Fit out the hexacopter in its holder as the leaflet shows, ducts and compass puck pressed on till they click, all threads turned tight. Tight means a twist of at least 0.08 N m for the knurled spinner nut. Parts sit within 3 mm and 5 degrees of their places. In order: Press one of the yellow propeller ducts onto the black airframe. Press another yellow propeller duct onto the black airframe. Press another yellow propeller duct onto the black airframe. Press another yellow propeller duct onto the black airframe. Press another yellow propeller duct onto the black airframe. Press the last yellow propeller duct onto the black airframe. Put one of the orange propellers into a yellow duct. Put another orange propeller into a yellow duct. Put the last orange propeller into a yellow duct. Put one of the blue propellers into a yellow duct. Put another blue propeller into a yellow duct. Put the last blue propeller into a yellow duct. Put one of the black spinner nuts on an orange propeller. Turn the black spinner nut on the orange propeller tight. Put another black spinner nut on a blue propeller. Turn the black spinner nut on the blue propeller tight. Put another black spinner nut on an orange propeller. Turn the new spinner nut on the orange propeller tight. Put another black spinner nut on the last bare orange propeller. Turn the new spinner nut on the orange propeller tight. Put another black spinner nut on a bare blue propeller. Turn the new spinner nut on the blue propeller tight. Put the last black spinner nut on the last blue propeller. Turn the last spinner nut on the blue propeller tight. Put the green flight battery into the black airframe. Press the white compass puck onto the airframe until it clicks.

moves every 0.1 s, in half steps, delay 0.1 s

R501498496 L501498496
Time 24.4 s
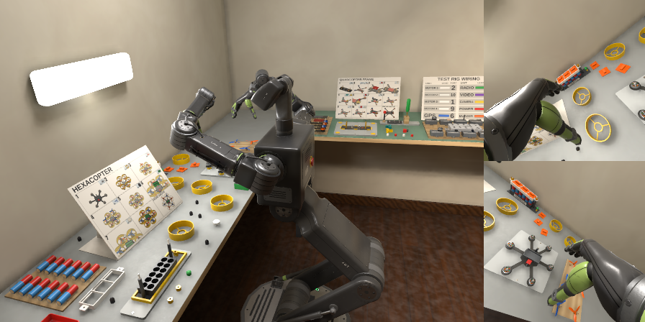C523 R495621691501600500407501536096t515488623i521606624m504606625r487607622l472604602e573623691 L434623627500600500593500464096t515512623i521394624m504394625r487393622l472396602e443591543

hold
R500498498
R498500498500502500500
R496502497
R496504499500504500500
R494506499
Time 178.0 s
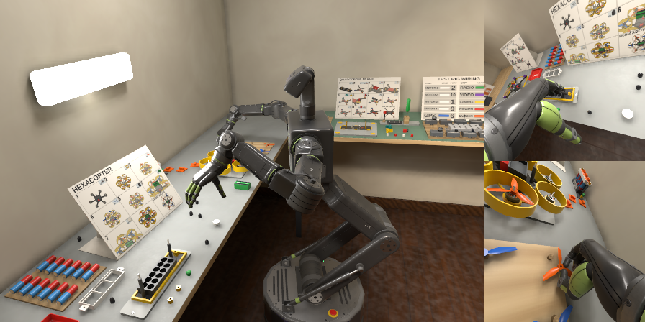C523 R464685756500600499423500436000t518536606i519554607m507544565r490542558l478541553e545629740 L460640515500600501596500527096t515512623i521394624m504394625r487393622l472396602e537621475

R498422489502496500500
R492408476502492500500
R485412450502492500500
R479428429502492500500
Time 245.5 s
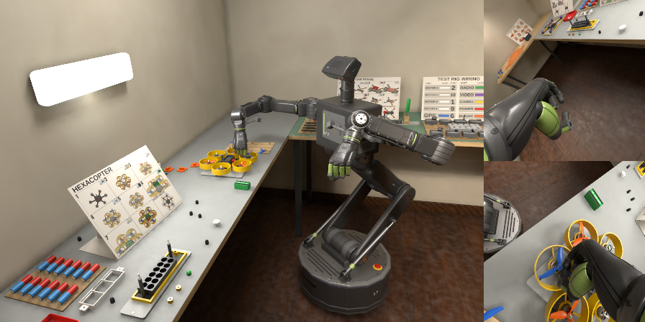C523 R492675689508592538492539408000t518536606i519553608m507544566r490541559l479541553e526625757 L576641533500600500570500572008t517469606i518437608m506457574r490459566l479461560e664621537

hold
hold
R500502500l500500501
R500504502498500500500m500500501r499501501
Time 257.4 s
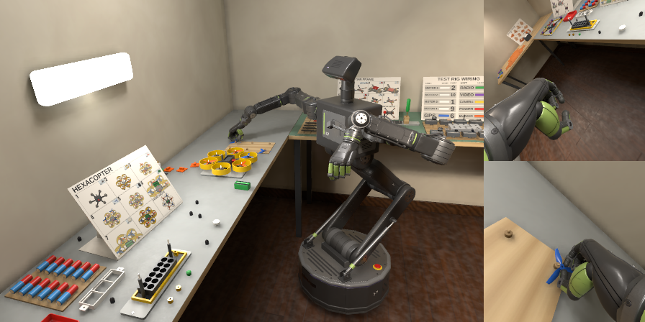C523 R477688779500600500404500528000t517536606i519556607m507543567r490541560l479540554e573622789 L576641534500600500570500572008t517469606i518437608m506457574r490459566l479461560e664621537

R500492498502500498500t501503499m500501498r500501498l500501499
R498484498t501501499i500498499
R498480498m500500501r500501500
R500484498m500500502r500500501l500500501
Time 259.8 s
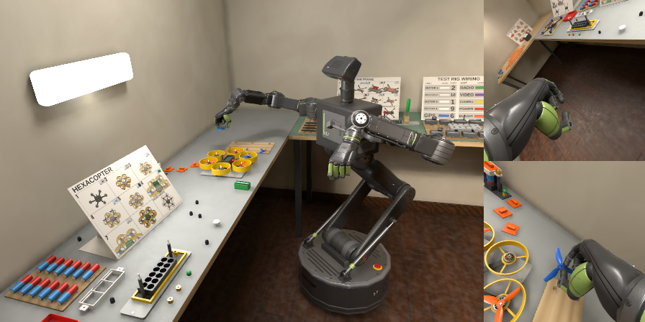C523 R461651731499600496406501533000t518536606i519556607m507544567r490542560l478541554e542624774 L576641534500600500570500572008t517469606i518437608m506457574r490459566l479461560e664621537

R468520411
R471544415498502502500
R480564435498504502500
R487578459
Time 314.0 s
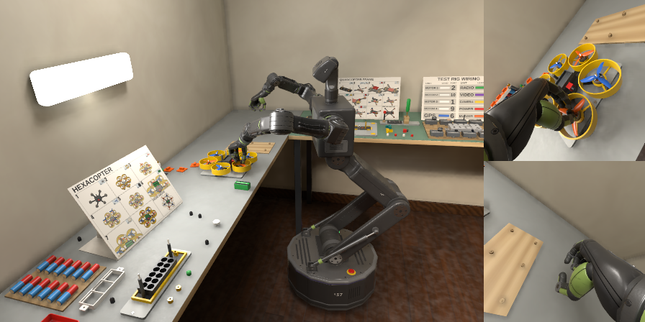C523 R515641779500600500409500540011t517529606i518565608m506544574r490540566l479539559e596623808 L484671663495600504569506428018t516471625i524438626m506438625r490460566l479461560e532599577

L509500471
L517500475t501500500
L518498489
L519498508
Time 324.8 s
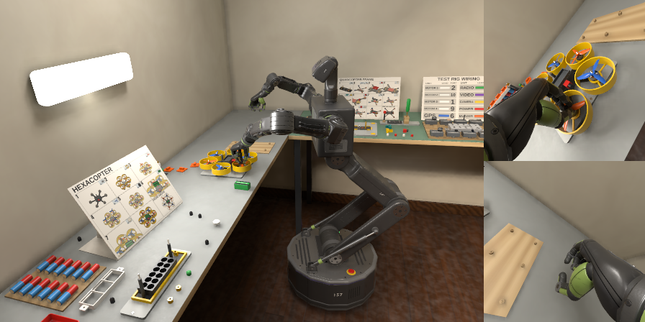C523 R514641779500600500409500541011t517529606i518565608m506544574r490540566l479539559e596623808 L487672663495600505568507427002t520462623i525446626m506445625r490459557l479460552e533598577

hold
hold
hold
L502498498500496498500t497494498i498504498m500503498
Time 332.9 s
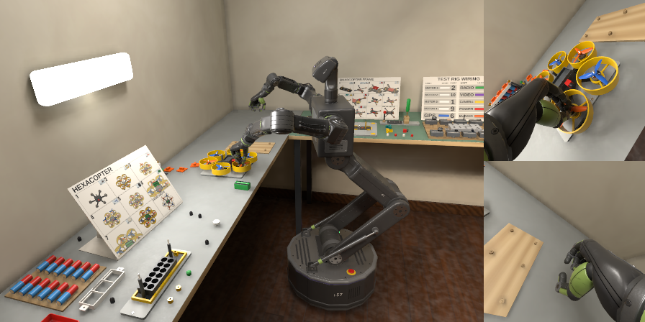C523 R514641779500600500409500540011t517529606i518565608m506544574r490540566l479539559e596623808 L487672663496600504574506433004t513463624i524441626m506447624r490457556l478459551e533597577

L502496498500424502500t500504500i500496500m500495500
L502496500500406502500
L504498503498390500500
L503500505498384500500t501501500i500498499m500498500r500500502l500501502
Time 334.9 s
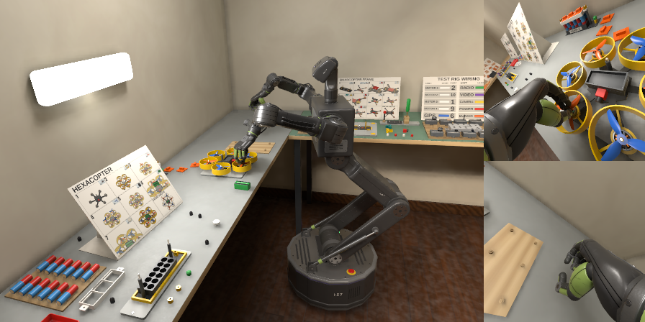C523 R514641780500600500409500540011t517529606i518565608m506544574r490540566l479539559e596623808 L488672664495600498589506545004t517462624i524443625m506443625r491460564l479461558e520599607

L501502494500618500500t497488496r500500497l501499497
L501500496500612500500t494489496i498507497m500504498e542512396
L501500496502596500500t495490496r499500497l500500498
L500500498502578500500r499500497l500500498e529496453
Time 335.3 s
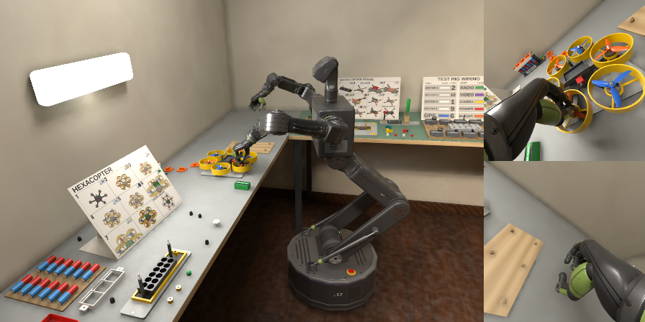C523 R514641779500600500409500540011t517529606i518565608m506544574r490540566l479539559e596623808 L487672663495600502593505464000t523460623i524442625m505446624r491460561l479460555e528600583

L500498498502570500500
L500498498502550502500t490492497i498509497m501499500r500499498l500499498
L500496500502522502500
hold
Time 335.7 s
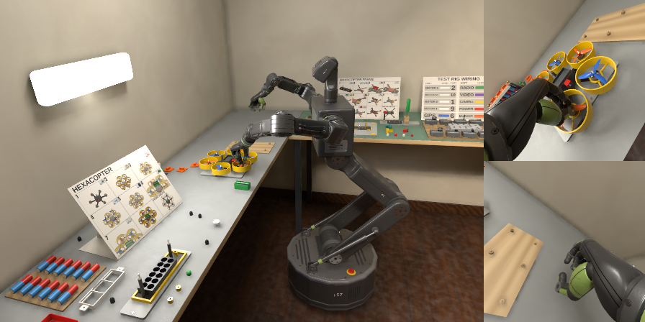C523 R514641779500600500409500540011t517529606i518565608m506544574r490540566l479539559e596623808 L487672663496600505569506428000t524459623i524441625m505449622r490460558l479460552e532600576

Lm501497502r500499499l500499499
Li499510497
L502496500500498500500t496496499i499505499m500499501
L500496500500496500500t501500500i500499500m500499500r500501501l500501501
L502498500498476500500t500502500i499497500m500497500
L504498501498446500500t499504500i500496500m500495500
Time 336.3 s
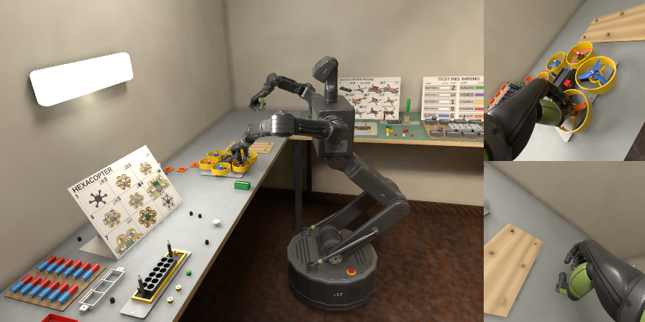C523 R514641779500600500409500540011t517529606i518565608m506544574r490540566l479539559e596623808 L487672663496600505570506429001t524461624i524440626m505449623r490459557l478459552e533600576

L504496501500426502500
L504494503500408502500i500499500
L502496502500392502500
L502498502500384502500
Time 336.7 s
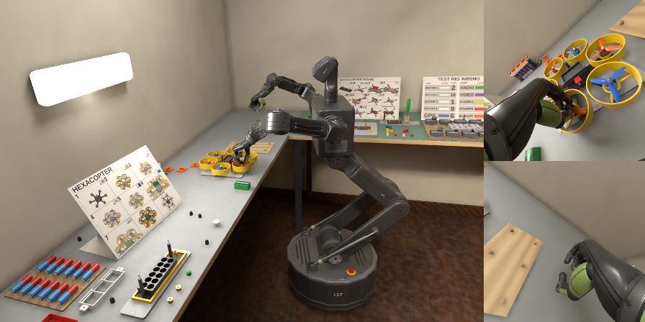C523 R514641779500600500409500541011t517529606i518565608m506544574r490540566l479539559e596623808 L487672663495600502596505473009t523464624i524437626m505444623r490460558l478460552e528599584

L502500502498382502500e463494621
L502500502498382502500m500501499
L502500502498386502500
L502500500498424500500t501499500
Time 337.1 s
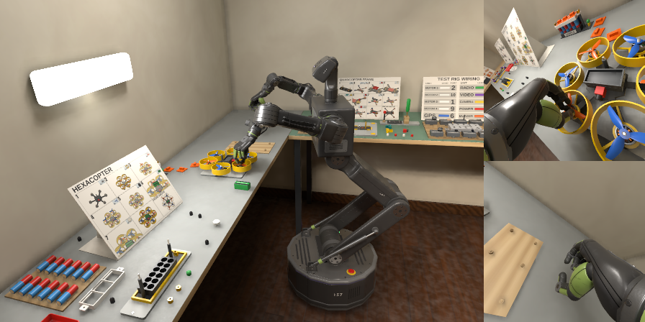C523 R514641780500600500409500541011t517529606i518565608m506544574r490540566l479539559e596623808 L487672664495600497582505557010t522465624i524437626m505443623r490460558l478460552e520598608

L504498499498470500500
Lt501499499i500500499
L502498498m500503498
hold
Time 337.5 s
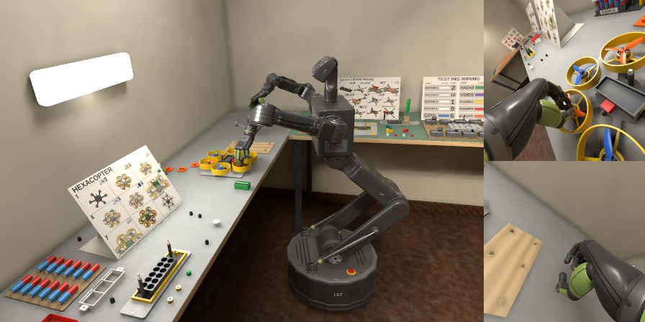C523 R514641779500600500409500540011t517529606i518565608m506544574r490540566l479539559e596623808 L488672664497600495559506581008t523464623i524437625m505443623r490460558l478460552e518601616

Lt492502501i500502500m501499502r500500506l501501506
Lt492501502i500503501m501499503r500500508l501501507
L498498500500502500500t493500501
L498498498500504500500t498497500i500505500m500503501
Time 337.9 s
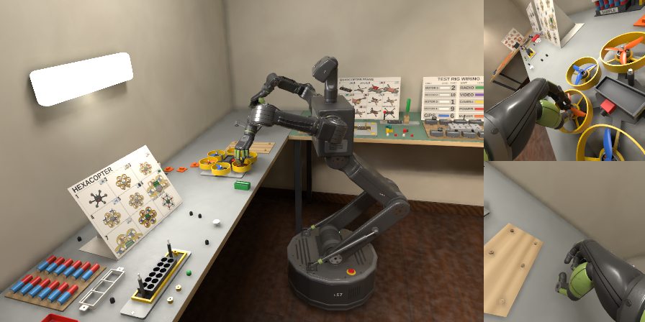C523 R514641779500600500409500540011t517529606i518565608m506544574r490540566l479539559e596623808 L488672664497600495559506581010t517465624i524439625m506442624r490460563l479461557e518601616

L500498498502508500500t499495500i500506499m500499500
L500498498502540500500t499500500i500506500
L501498496500580500500t500496498i499502499m500503499
L501500492500604500500t502491496i499502498m500508497r500500498l500500498
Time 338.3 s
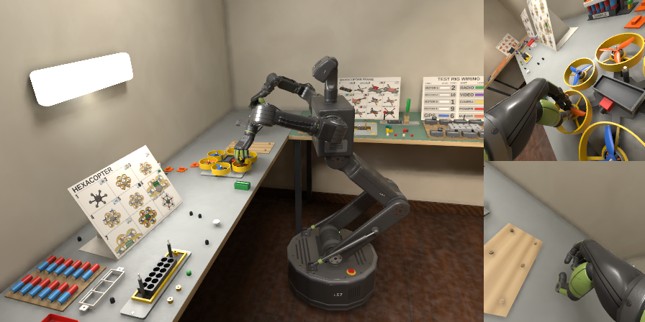C523 R514641780500600500409500541011t517529606i518565608m506544574r490540566l479539559e596623808 L487672664496600496570506572007t515464625i524444626m506441625r490460566l479461559e519600613

L503498493502614500500t502485495i499503498m500509497r500500497e530490392
L503498494502614500500m500506497r500500497l501500497
L501498496502614500500t497487496i499505499r500500497
L499498496502598500500i499506498r500500497l501499498
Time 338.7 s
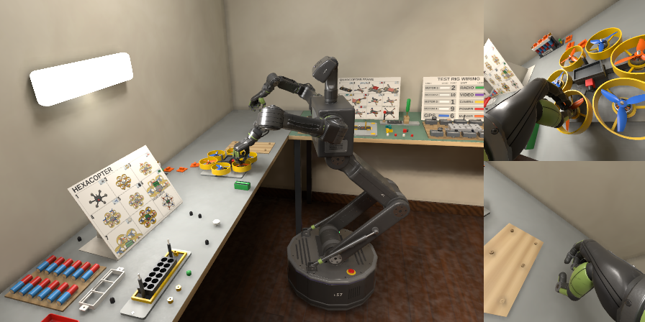C523 R514641779500600500409500540011t517529606i518565608m506544574r490540566l479539559e596623808 L487672664494600500600506497004t520462624i524443625m506444625r490460563l479461557e525598591

L499498496502580500500t493489496r500500497l500500498e530500451
L499498496500570500500
L498496498502554500500t491493497i499505498m500502499r500500497l500500498
L498496500502530500500t491493497m500501500l500499498e507494493
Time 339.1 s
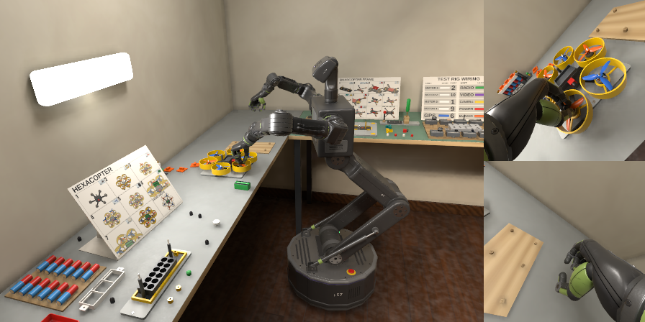C523 R514641779500600500409500540011t517529606i518565608m506544574r490540566l479539559e596623808 L487672663496600503574505433003t520462624i524442626m506446624r490460560l479460554e532599577

Lt491492497r500499498l500499498
Lt491490496l500499498
Lt491488496i498507498m500501500r499499499
Lt496487495r499499499l500499499
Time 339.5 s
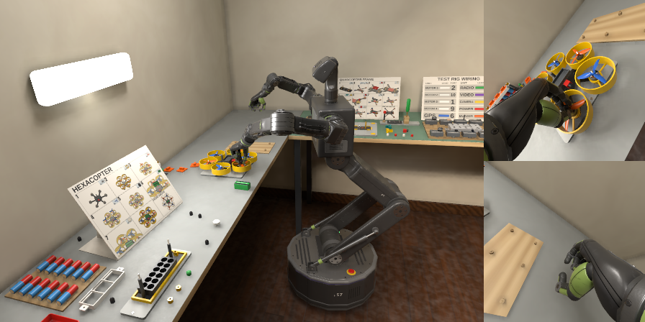C523 R514641779500600500409500540011t517529606i518565608m506544574r490540566l479539559e596623808 L487672663496600504568506427004t515463624i524442625m506446624r491459557l479459552e533598577

Lt501487496i498509497
Lt502487496r500498499
L500498500500494500500t501492498i499505499r500499500
L500498498500480500500t500499500i500501500r500501500
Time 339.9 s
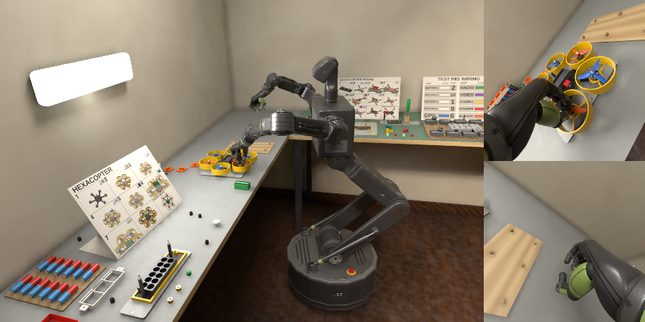C523 R514641779500600500409500540011t517529606i518565608m506544574r490540566l479539559e596623808 L487672663496600505569506428003t512462624i524442626m506447624r490458556l478458551e533598577

L502498498500460500500t499502500i500498500m500498500
L502498500498438500500t500504500i499496500m500496500
L502496500500426500500t500507499i500494499m500491500r500500502l500501501
L502492500500428502500t502506500i500494499m500490500r500501504l501502503
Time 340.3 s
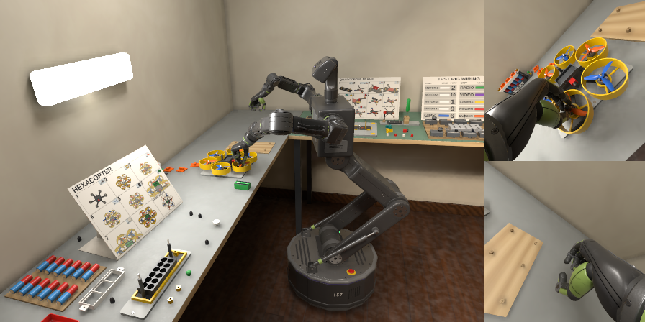C523 R514641779500600500409500541011t517529606i518565608m506544574r490540566l479539559e596623808 L487672663495600503590505456009t511466624i524439626m506444624r490459556l478458551e529598582

L502492500500442502500t503504501i500497500m500494501l501502506e480482553
L504496501500470502500r500500506e490486533
Li500501500
Lt501500500l500500502
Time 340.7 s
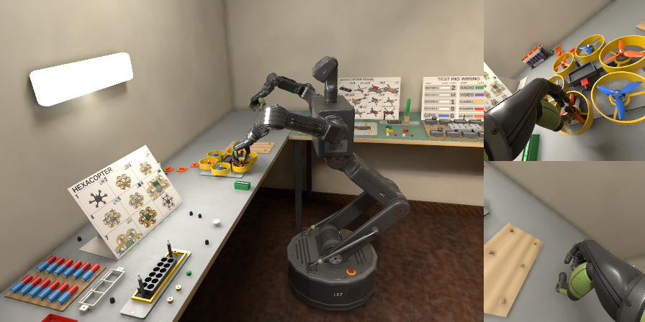C523 R514641780500600500409500541011t517529606i518565608m506544574r490540566l479539559e596623808 L487671664494600501599507488021t514471625i524435626m506436625r490460561l479461556e527596589

Lr500500502l500500502
Lr500500502
L500498498500498500500t500498500i500502500m500502500l500500501
L502498500498484500500t500495499
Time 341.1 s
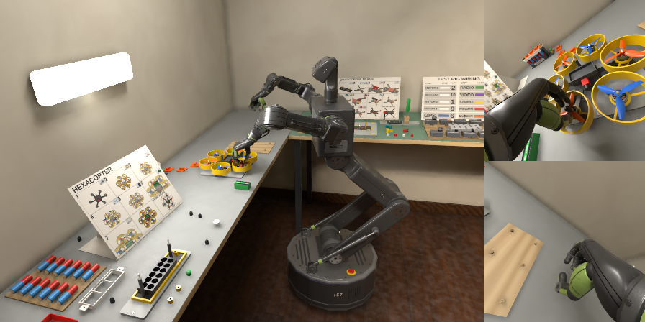C523 R514641779500600500409500540011t517529606i518565608m506544574r490540566l479539559e596623808 L487671663494600501599507489019t515470625i524436625m506436625r490460566l479461559e527596589

L502502502498464500500t500498500
L502504502500432500500
L500502502500402500500t500501500
L500500502500388502500
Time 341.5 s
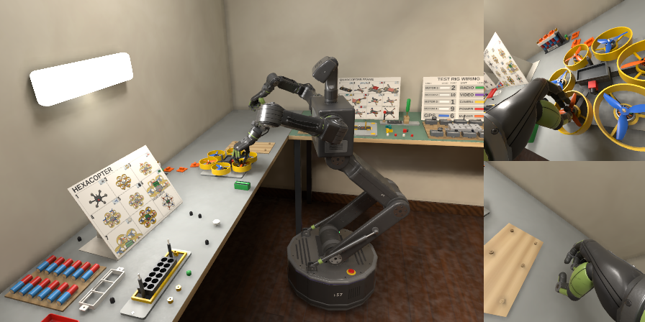C523 R514641779500600500409500541011t517529606i518565608m506544574r490540566l479539559e596623808 L487672664494600499596506527015t515468624i524438625m506438625r490460566l478461559e523596598

L500500502500388502500e480516604
L502500500500424500500
L502498498498470500500t502501500
hold
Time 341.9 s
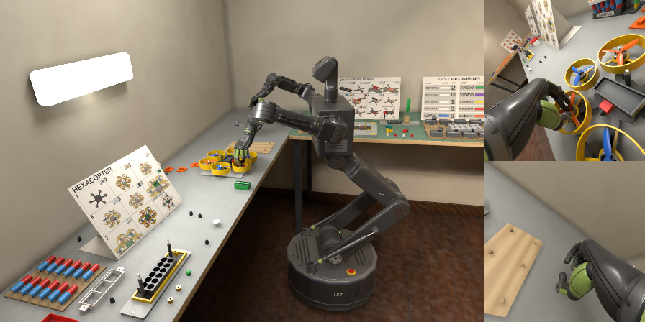C523 R514641780500600500409500541011t517529606i518565608m506544574r490540566l479539559e596623808 L487672665496600495559506580015t514468624i524438625m506438625r490460566l478461559e519598617

L501500496500500500500
Lt500498500i500503500m500503500
Lt500496500i500505500m500505500
L500500498502502500500i500505500
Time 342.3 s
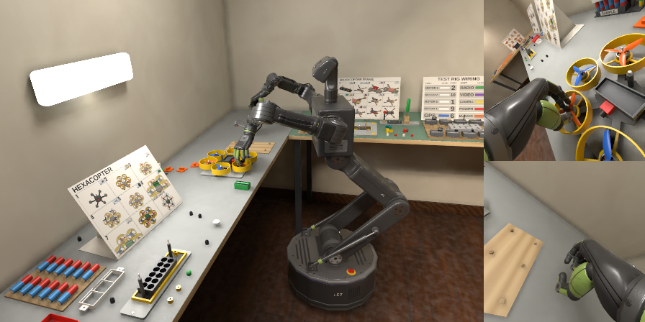C523 R514641779500600500409500540011t517529606i518565608m506544574r490540566l479539559e596623808 L487672664496600495559506581014t515469624i524439625m506440625r490460566l478461559e519598618

L500500498502504500500t500501500i500505500m501500500
L500500498500508500500i500505500
L500500498500540500500i500506500
L503500496500580500500t501498500i499502500m500501500
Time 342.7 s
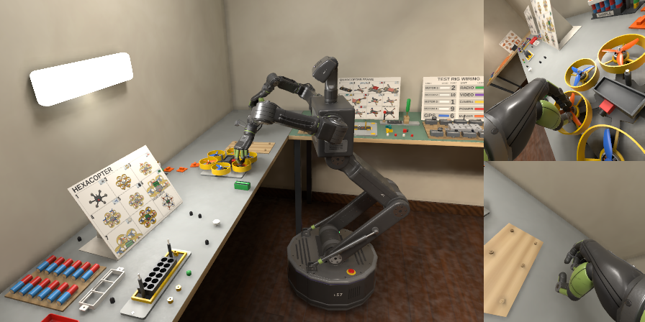C523 R514641779500600500409500541011t517529606i518565608m506544574r490540566l479539559e596623808 L487672665496600495564506576011t515469624i524446626m507440626r490460566l478461559e519598617

L505500495500604500500t501492498i499502498m499504498r500500499l501500499
L505498495500612500500t501490498i499502498m499505498r500500497l501500497
L505498495502616498500t501490497i499504498m500506498
L503496493502616498500i499505498r500500497l500500497e541512388
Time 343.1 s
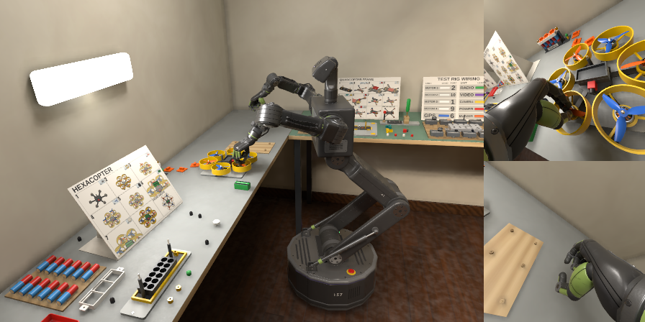C523 R514641779500600500409500540011t517529606i518565608m506544574r490540566l479539559e596623808 L487672664494600499600506508004t516464624i523447625m506442625r490460564l479461557e523596599

L501496494502598500500t498491497m500505498r500500497e538508416
L501496496502578502500t496491497i498507498m500505498l500500498
L501496496502568500500t495490497i498508497r500500497l501499498e524490470
L501496496502556500500t494495498i498506498m500502499l501499498
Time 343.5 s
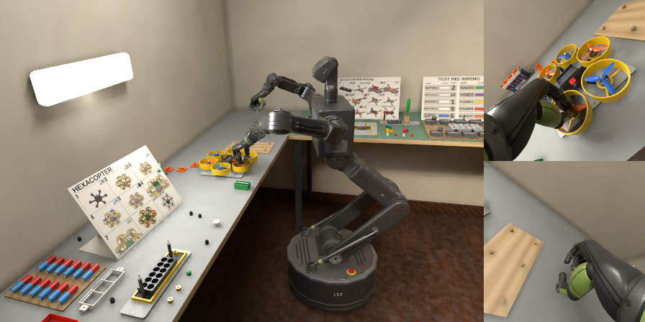C523 R514641779500600500409500540011t517529606i518565608m506544574r490540566l479539559e596623808 L487672664495600503581506442003t519463623i524446625m506444624r490460561l479461555e531598580

L501496496502530500500t494494498r500499497l500499498
Lt494492497i499505498m500504498l500499498
L499498496t494490497m500505498
Lr499499498l500499499
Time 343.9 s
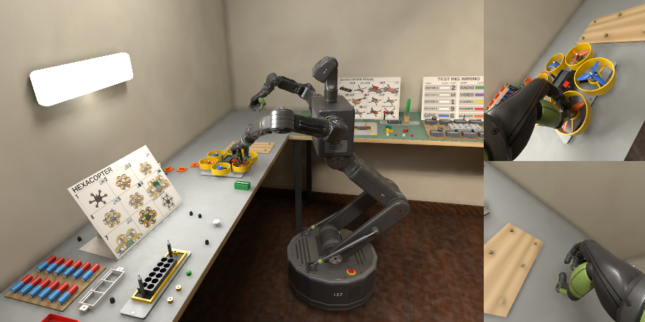C523 R514641780500600500409500541011t517529606i518565608m506544574r490540566l479539559e596623808 L487672664496600505568506427003t518463623i523448625m506443625r490459558l479459552e533597578

Lt496494498i499503499m500503499r500499499
L495498493500496500500t499499500i500501500m500501500r500500501
L496498491498484500500t500502500i500498500m500499500l500501501
L499498494498460500500t499504500i500497500m500496500e490522500
L499498496498436500500i499497499e478538508
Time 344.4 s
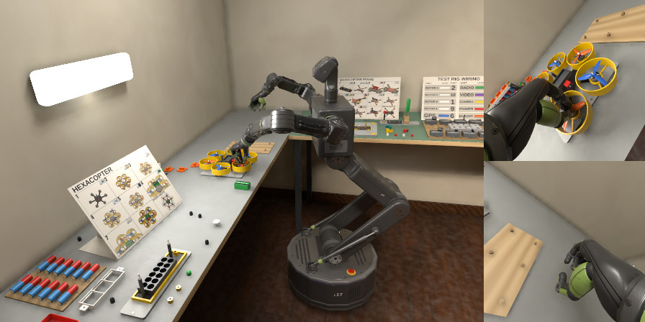C523 R514641780500600500409500540011t517529606i518565608m506544574r490540566l479539559e596623808 L487672663496600504574506433006t519465624i524445625m506442625r490459558l478459552e532598578

L499498496500422502500t500502500
L500498498500404502500t500499500
L504498503500390500500
L503498505500384500500
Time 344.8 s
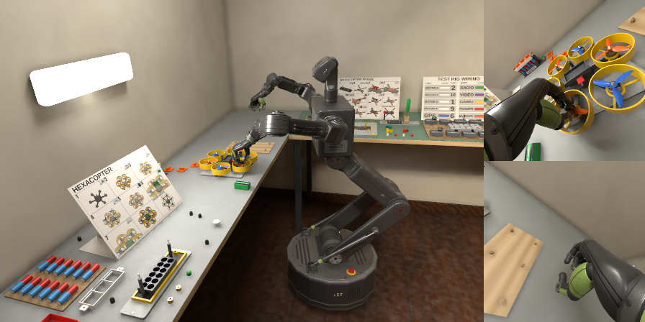C523 R514641779500600500409500540011t517529606i518565608m506544574r490540566l479539559e596623808 L487672663494600501600506492012t518467624i524442625m506439625r490459558l478459552e524600591

L504500503498386502500t500499499i500502500e468486626
L504500503498384500500t500499499
L502500502498398500500
L502500500498442500500
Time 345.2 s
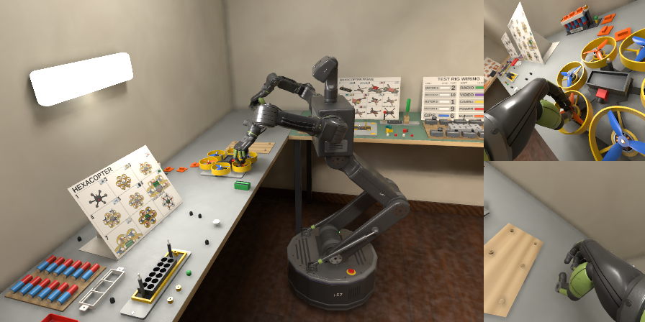C523 R514641780500600500409500541011t517529606i518565608m506544574r490540566l479539559e596623808 L487672664495600497577506563010t518466623i524443625m506439625r490459558l478459552e519600610

L502500498500484500500
hold
L503500496t501500501
Lt497499501i500504500m500505500r500501508l501502507
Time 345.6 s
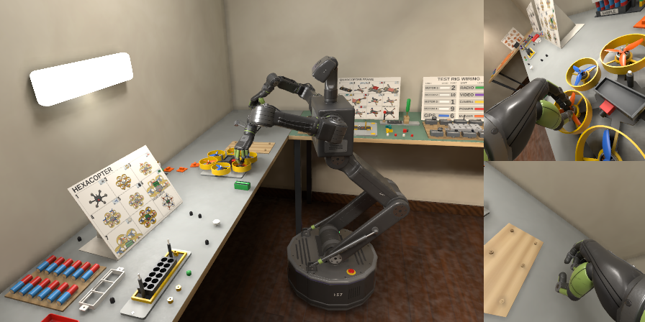C523 R514641779500600500409500540011t517529606i518565608m506544574r490540566l479539559e596623808 L487672664496600496558506581010t518466623i524443625m506439625r490459558l478459552e518601616

L503500496
L503500496500502500500t497498501i500505500m499500500
L503502496500506500500t499500501i499504500m500501500
L503502496500520500500t500495499i499503499m500504499
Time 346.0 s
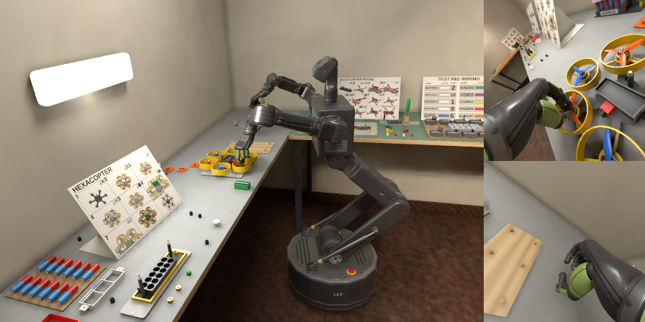C523 R514641779500600500409500540011t517529606i518565608m506544574r490540566l479539559e596623808 L487672664496600496559506581007t516465624i525445626m506441626r490460565l479461559e518601616

L503502494500556498500t500491496i498505497m500507497r500500497l500499498
L501502492500592498500t501487495i498507497m500508497l501500497e518480424
L501500492500610500500m500506497r500500497l501500497e526482403
L501498492500606502500t499487496m500503499r500500497l501500498
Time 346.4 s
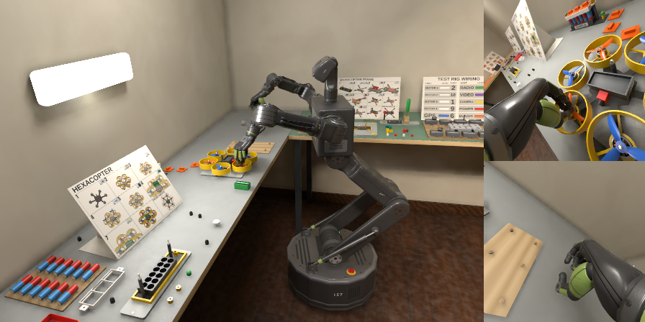C523 R514641780500600500409500541011t517529606i518565608m506544574r490540566l479539559e596623808 L487672664495600498585505552004t517464624i524446625m506444625r490460564l479461557e520599606

L501498494500580502500t497488496i498507497r500500497l500500498
L501498496500552500500t494489496i497509496r500500497l500500498
L501498496500542500500t496489496i498508497m500503498r500500497l500500498
L501498496502540500500
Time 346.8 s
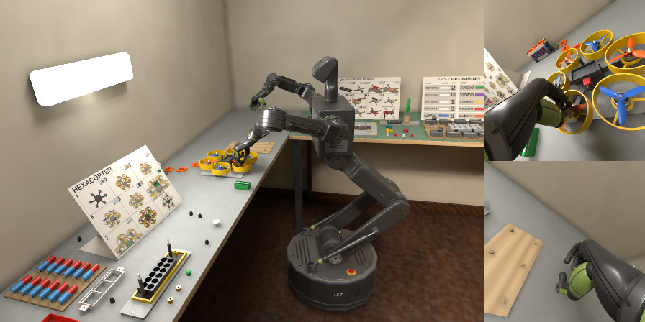C523 R514641779500600500409500540011t517529606i518565608m506544574r490540566l479539559e596623808 L487672663494600500600506494002t521462624i524444626m506446624r490460560l479461554e525599589

L501498496502540500500t494490496m500502499r500499498l500499498
L502498498500484500500
hold
Lt492491497i497509496r499499499l500499499
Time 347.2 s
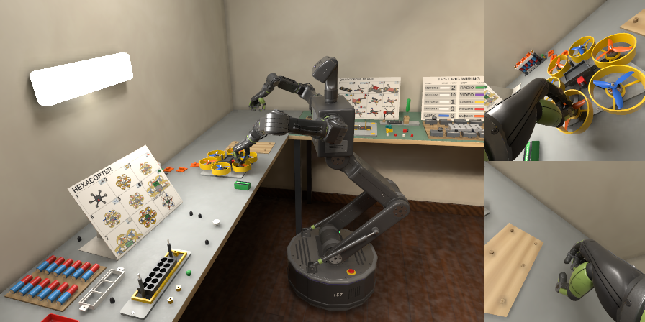C523 R514641779500600500409500541011t517529606i518565608m506544574r490540566l479539559e596623808 L487672663494600501599506485001t522461623i525444626m506447623r491459557l479460552e526600587

hold
hold
L501496496500498502500t496495499i499504499m500501500
L501496496500492502500t500500499i500501500m500501500r501500500
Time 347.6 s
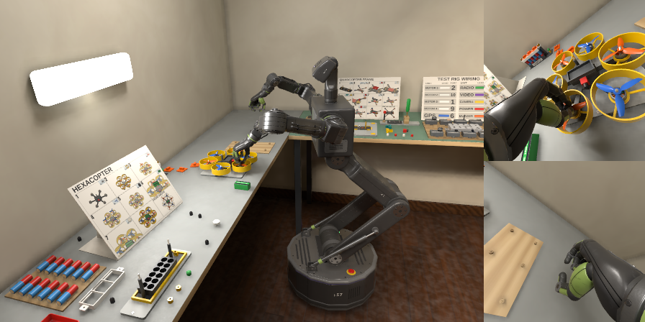C523 R514641779500600500409500540011t517529606i518565608m506544574r490540566l479539559e596623808 L487672663494600501599506486001t522462623i524444626m506447623r490458557l478459551e526600587

L501494496500476500500t500502500i500498500m500498500
L501494496500458500500t500504500i500496500m500496500
L502496500500426500500t499503500m500496500e475488579
L502500502500398500500m500497500
